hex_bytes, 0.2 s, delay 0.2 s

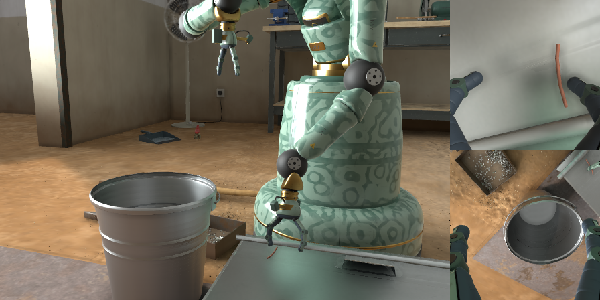R 7 2 986, 0 100 0, 45 0 -89, 83, tips 0 -50 96, 0 49 97. L 127 359 762, -10 93 -34, -75 15 65, 63, tips 0 37 92, 0 -37 93. Camera 520, 0 20 98, 100 0 0

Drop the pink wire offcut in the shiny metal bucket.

8008008008008008000008008008008008008007F38507FD7B279173F9BE8007C880080084D7FA
